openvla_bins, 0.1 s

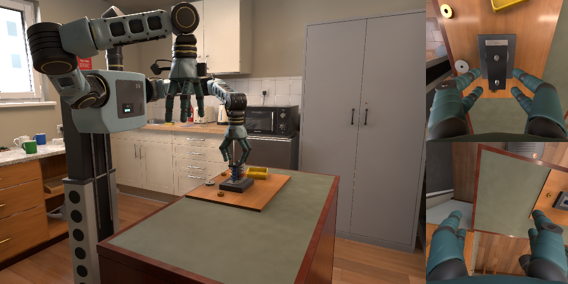R -67 -69 699, 1 98 18, 27 -17 95, 112, tips 19 -66 131, 19 66 131, -19 66 131, -19 -66 131. L 89 64 1106, 1 98 17, 87 8 -49, 50, tips 18 33 131, 19 -33 131, -19 -33 131, -19 33 131. Base. Camera 1253, -1 -98 -18

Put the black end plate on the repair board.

128 128 128 128 128 128 255 128 128 128 128 128 128 128 128 128 128 128 128 128 132 128 128 128 128 95 128 126 128 128 129 128 128 129 128 128 127 128 128 128 128
